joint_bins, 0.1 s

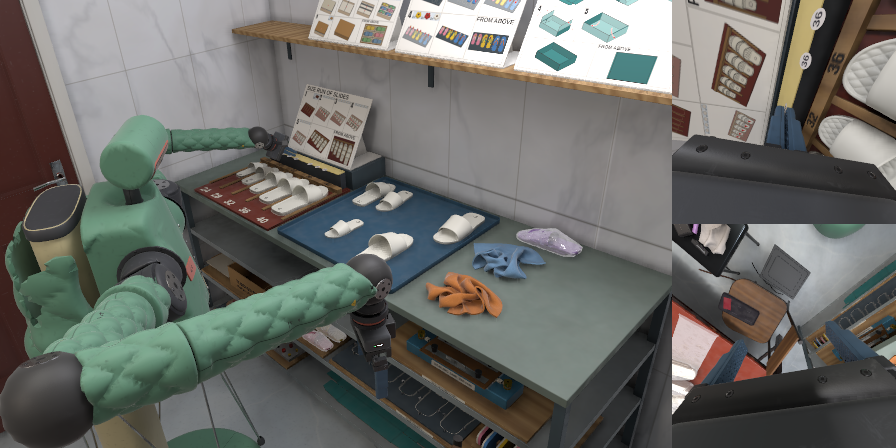R joints 22 114 -16 125 113 -83 26, 491 -552 275, 0 0 -100, 0 100 0, 110. L joints 84 108 -92 102 -123 35 -48, 576 944 132, 70 40 -60, -52 -29 -80, 2. Torso joints 591. Base. Camera 296 -1325 1043, 17 86 -49, 97 -23 -8

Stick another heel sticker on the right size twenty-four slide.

127 127 126 129 126 130 129 255 132 134 124 125 146 130 107 23 134 128 128 128
